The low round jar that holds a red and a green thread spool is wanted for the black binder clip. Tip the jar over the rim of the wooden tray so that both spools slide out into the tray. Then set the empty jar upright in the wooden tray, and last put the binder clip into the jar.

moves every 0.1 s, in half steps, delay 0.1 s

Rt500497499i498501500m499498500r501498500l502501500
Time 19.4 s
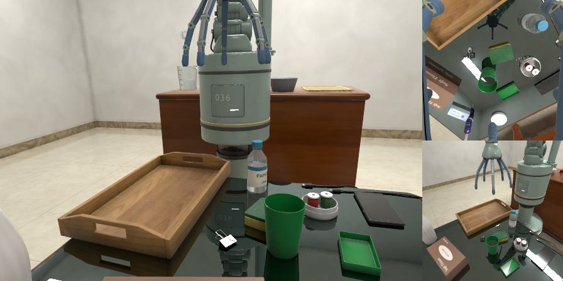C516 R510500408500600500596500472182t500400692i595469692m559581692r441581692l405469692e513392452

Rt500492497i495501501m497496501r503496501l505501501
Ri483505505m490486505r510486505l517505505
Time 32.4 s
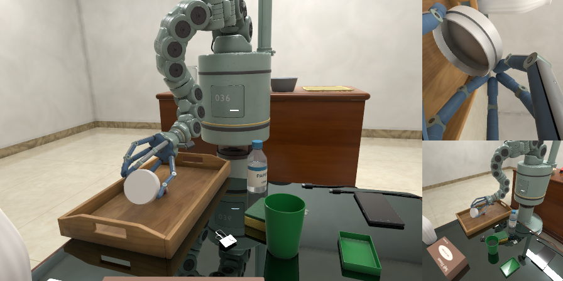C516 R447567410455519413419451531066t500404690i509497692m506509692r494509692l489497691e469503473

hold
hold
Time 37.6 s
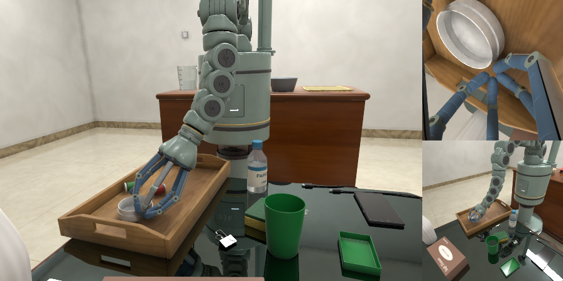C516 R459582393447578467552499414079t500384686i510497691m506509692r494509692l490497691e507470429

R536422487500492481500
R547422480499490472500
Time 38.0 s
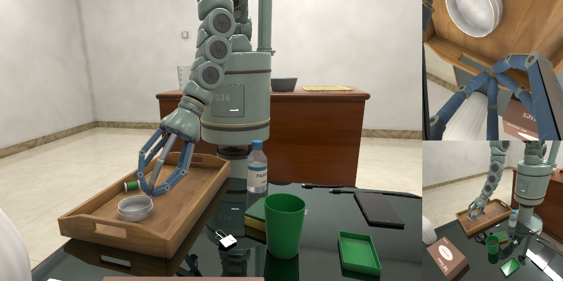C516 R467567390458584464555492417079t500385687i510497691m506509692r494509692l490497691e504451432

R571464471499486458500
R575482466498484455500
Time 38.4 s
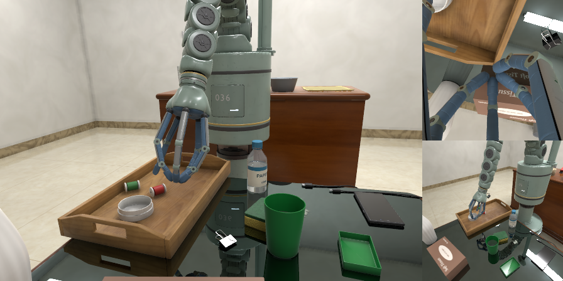C516 R483558383486591460559475423079t500385687i510497691m506509692r494509692l490497691e498439435

R578518467499482453500
R570522467497484457500
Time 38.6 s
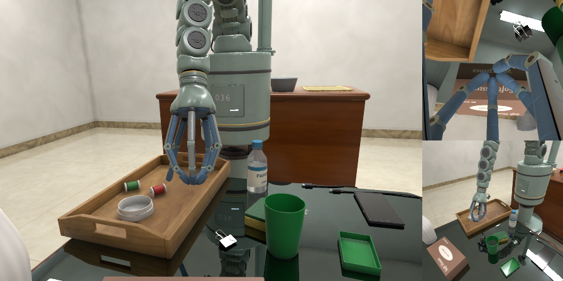C516 R493559380503592460558466426079t500385687i510497691m506509692r494509692l490497691e494440434

R558524473498486461500
R540518482497490472500
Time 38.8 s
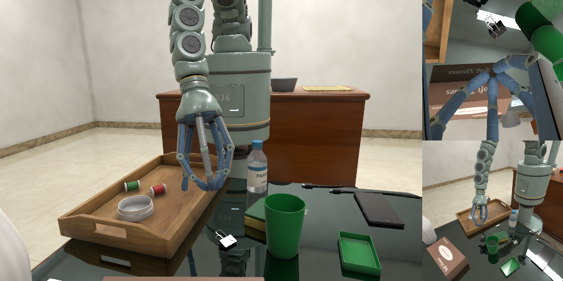C516 R501561377519590460556457429079t500385687i510497691m506509692r494509692l490497691e491444433

R518508491
hold
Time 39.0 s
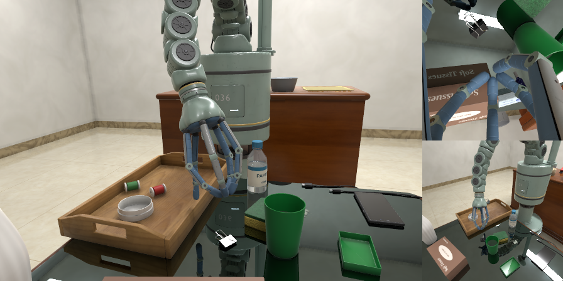C516 R506563375529587461554451432079t500385687i510497691m506509692r494509692l490497691e488449431

R500504500
hold
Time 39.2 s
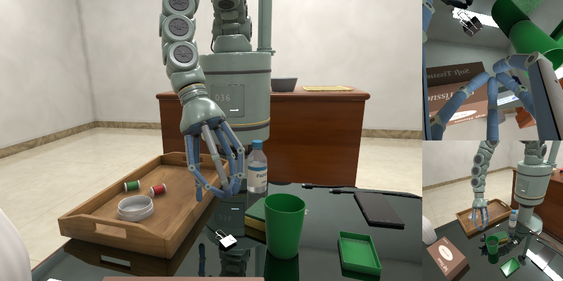C516 R507563374531586460554450432079t500385687i510497691m506509692r494509692l490497691e488450432

R500502500
hold
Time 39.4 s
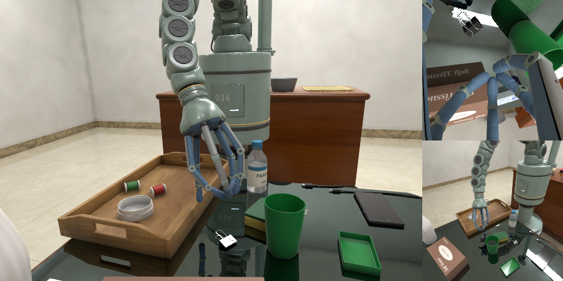C516 R507563374532586460554449433079t500385687i510497691m506509692r494509692l490497691e487450432

Rt500503501i506498499m504505499r496505499l493498499
Rt500519508
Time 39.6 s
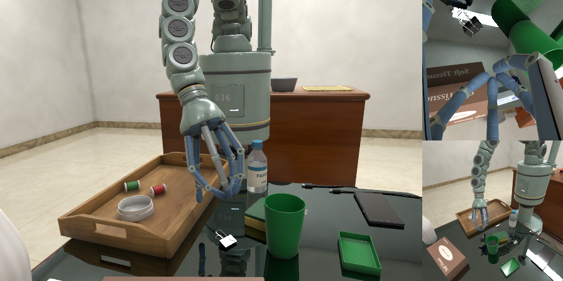C516 R507563374532586460554449433079t500385687i510497691m506509692r494509692l490497691e487450432

Rt500522509i507498500m504506499r496506499l492497500
Rt500525508i509497500m505507500r495507500l490497501
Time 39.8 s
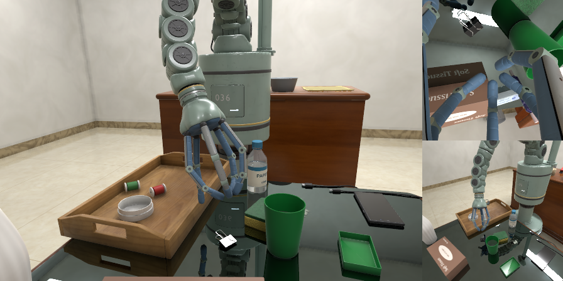C516 R507563374532586460554449433078t500398692i515495690m510513691r490513691l484495690e487450432

Rt500526506i510497500m506508500r494508500l490497501
Rt500526505i510497501m506509501r494509501l490497501
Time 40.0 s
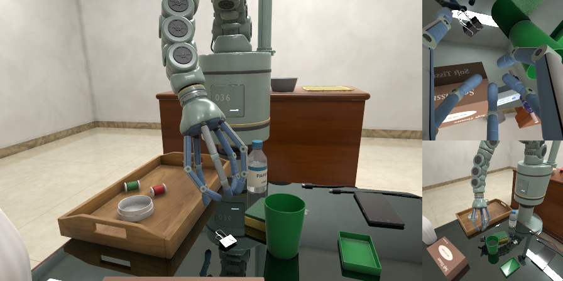C516 R507563374532586460554449433074t500414697i521493691m513518691r487518691l478493691e487450432

Rt500526503i508497501m507509501r493509501
Rt500526501m507510501r493510501
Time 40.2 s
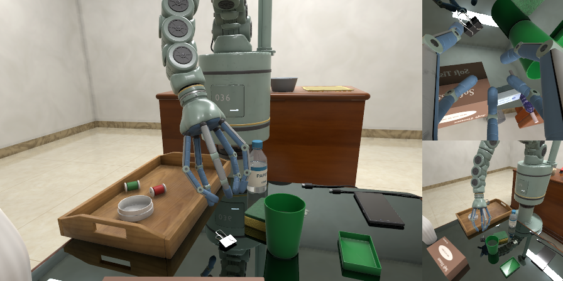C516 R507563374532586460554449433071t500433701i527491691m517523691r483523691l472491692e487450432

Rt500526499m507509500r493509500
Rt500526497m507509500r493509500
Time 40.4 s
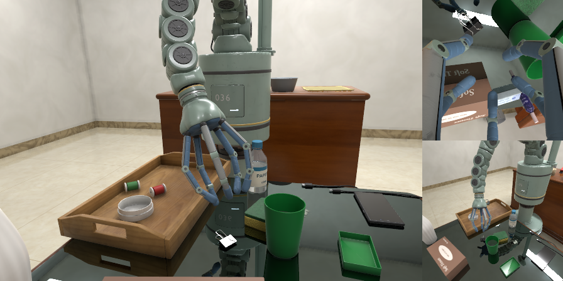C516 R507563374532586460554449433069t500451701i530490691m521530692r479530692l470490692e487450432

Rt500526496
Rt500525494
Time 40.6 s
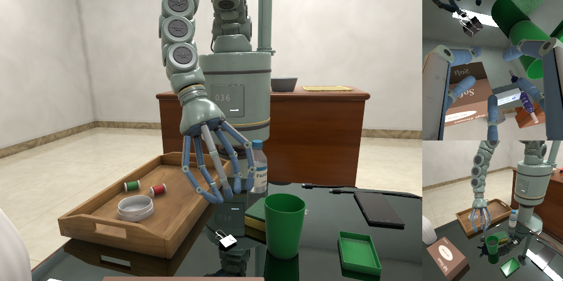C516 R507563374532586460554449433066t500469699i531490691m526535692r474535692l470490692e487450432

Rt500524492
Rt500521491
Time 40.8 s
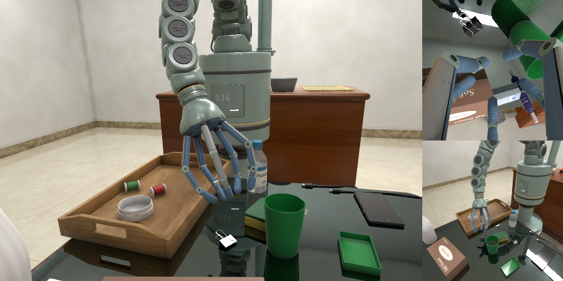C516 R507563374532586460554449433057t500487695i531490691m527537692r473537692l470490692e487450432

Rt500521489
Rt500517489
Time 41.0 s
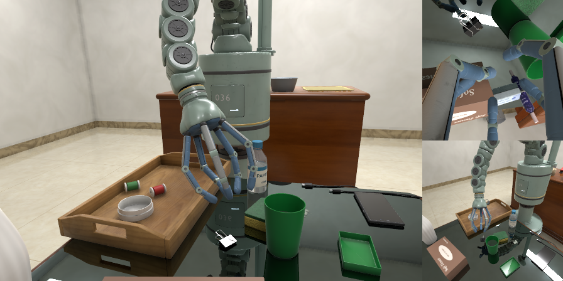C516 R507563374532586460554449433049t500501689i531490691m527537692r473537692l470490692e487450432

Rt500511492
hold
